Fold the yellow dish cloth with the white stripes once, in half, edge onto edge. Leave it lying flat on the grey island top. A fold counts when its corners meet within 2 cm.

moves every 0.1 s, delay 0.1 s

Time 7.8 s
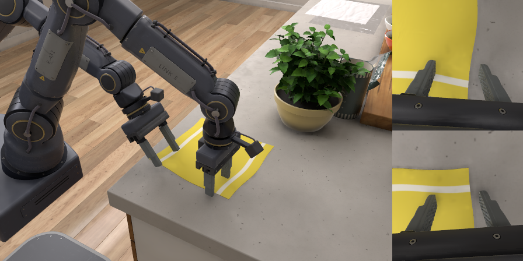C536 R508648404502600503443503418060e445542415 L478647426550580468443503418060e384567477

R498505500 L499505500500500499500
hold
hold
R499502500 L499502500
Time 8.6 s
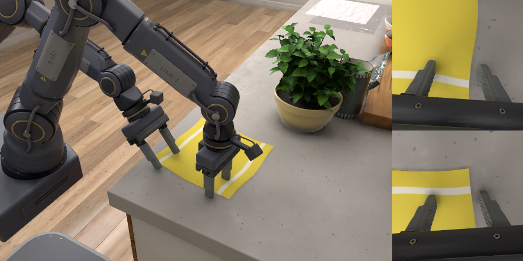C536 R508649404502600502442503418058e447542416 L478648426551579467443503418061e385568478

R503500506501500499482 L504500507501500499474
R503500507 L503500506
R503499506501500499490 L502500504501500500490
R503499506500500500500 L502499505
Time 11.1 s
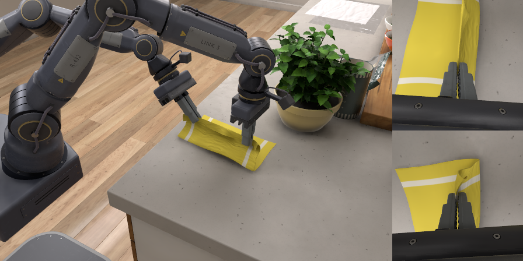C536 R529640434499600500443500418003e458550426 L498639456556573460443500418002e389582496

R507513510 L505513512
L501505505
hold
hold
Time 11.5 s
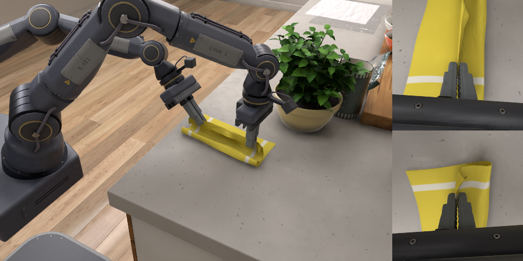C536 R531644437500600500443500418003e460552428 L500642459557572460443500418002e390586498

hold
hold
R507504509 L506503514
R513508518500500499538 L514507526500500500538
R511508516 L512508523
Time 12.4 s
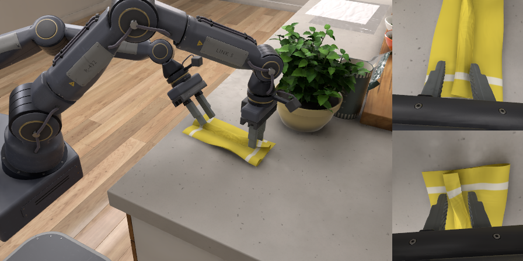C536 R535646442500600500443500418035e463556431 L504645467557572460443500418040e393594497

R500499501501500499500 L500499501501500499500
R505498508506500496500 L504498509504500496500
R510496516512500492500 L509497517508500492500
R513494520515500489500 L511495522510500491500
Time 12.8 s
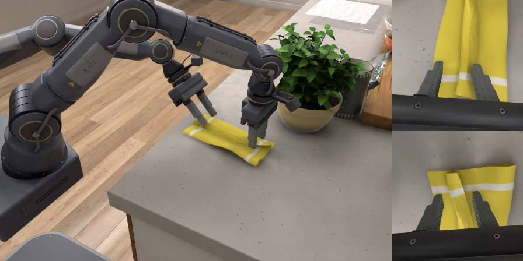C536 R537646446505600508443510418041e463555429 L506644470561571464443507418040e393594497

R513492520516500489500 L509492522511500491500
R510485516516500489500 L506486519512500491500
R507479512514500490500 L501480517512499492500
R501476503 L491476513510499499500
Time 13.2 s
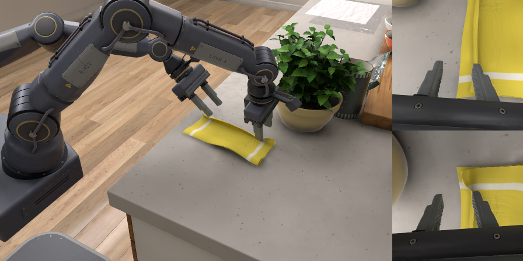C536 R542641453520594529446535423041e460552423 L510640478569568475445527421040e391589498

R495478496499500500500 L480475510509498505500
R491479489494500504500 L469477507508497508500
R488478485492500505500 L461481506508497509500
R487478482492500505500 L456484505507497508500
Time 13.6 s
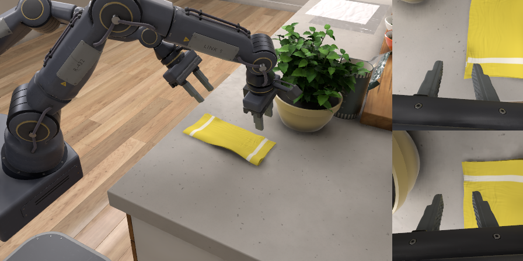C536 R540632449517595524445530422041e456549423 L499631482563576486445531423040e384573499

R486480481493500505500 L455487504507498508500
R486483482494500505500 L455490504506498507500
R487487483494500504500 L457492503505499506500
R489490486495500503500 L464495502503499505500
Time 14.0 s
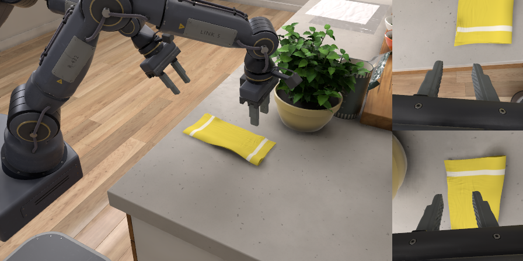C536 R535626442511598515444519419041e453546423 L481627484556583494444533424040e373558498

R491492489497500503500 L472496501502499504500
L484498499
hold
R498499500
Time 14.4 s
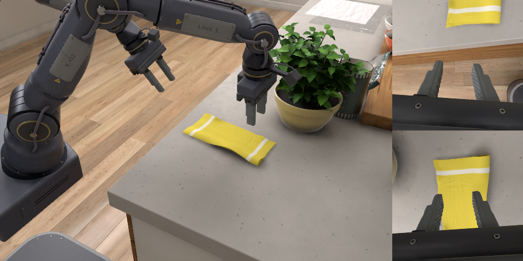C536 R533624439508599513443515419041e452545422 L474626484553585496444532424040e368553498

hold
hold
hold
hold
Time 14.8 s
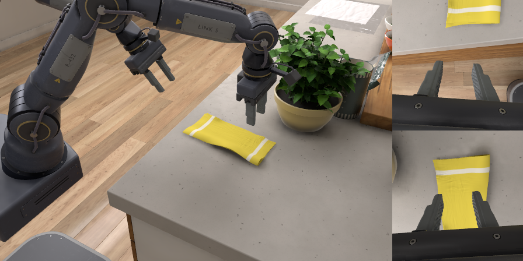C536 R533624439508599513443515419041e452545422 L474626484553585496444532424040e369553498

hold
hold
R499499499
hold
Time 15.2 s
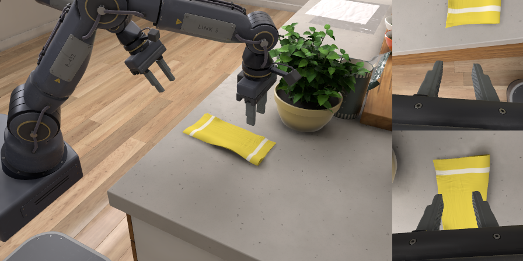C536 R533624439508599513443515419041e452545422 L474626484553585496444532424040e369553498

hold
hold
hold
hold
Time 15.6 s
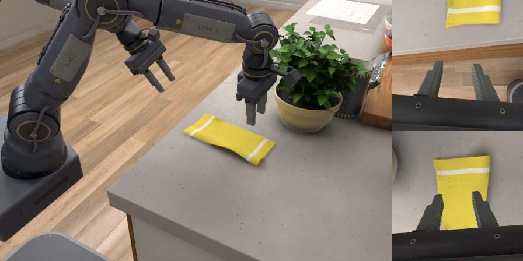C536 R533624439508599513443515419041e452545422 L474626484553585496444532424040e369553498

done
